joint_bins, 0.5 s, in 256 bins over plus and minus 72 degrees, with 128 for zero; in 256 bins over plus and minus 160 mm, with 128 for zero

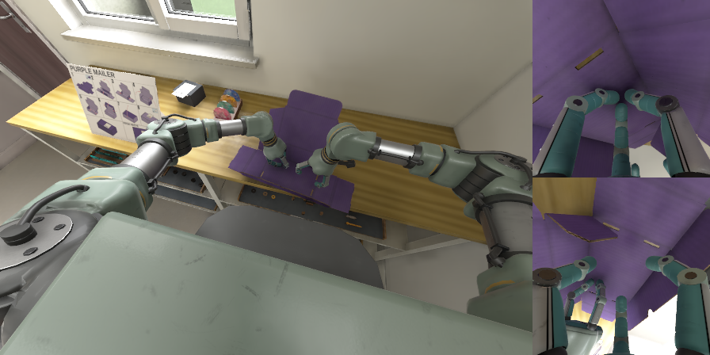R joints 72 28 -94 106 88 -84 -56, 481 -56 88, 17 18 -97, -94 33 -11, 74, tips 0 -45 146, 39 22 147, -38 22 147. L joints 62 26 -84 78 97 -69 -123, 544 65 18, 7 -37 -93, 98 -15 13, 11, tips 0 14 147, 10 -6 144, -12 -7 147. Torso joints 420. Base. Head 15 59. Camera 88 17 660, 49 13 -86, 26 -97 0

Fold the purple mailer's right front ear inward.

117 146 135 155 98 134 145 133 128 128 128 128 128 128 128 128 128 128 128 128 128 128 128 128 71 128 128 128 128 129 128 128 128 128 127 128 128 128 128 128
